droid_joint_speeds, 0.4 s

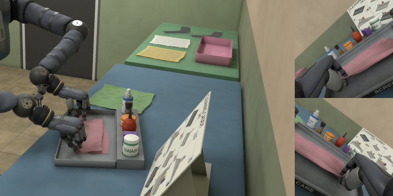R joints 39 69 -59 105 35 -24 43, 578 -306 29, 33 15 -93, 90 25 36, 1, tips 14 29 124, 18 45 123, 6 45 63, -10 43 56, -22 41 51. L joints 81 -6 -112 91 28 -97 123, 522 -99 29, 36 4 -93, -90 -24 -36, 0, tips 16 -31 124, 18 -46 124, 6 -45 63, -10 -43 56, -22 -42 51. Torso joints 664. Base. Camera 942 -1391 669, -13 92 -37, 98 18 9

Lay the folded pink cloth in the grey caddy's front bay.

[0.00, 0.00, 0.00, 0.00, 0.00, 0.00, 0.00, 0.80, -0.004, -0.046, 0.009, -0.010, 0.092, 0.015, 0.000, -0.003, 0.027, -0.001, -0.007, 0.022, 0.000, -0.005, 0.013, -0.05, 0.02, 0.05, 0.00, -0.06, -0.02, -0.05, 0.80, -0.001, 0.049, 0.009, -0.009, -0.090, 0.014, 0.000, 0.001, 0.019, 0.001, 0.005, 0.017, 0.000, 0.005, 0.016, 0.001, 0.000, 0.000, 0.000]
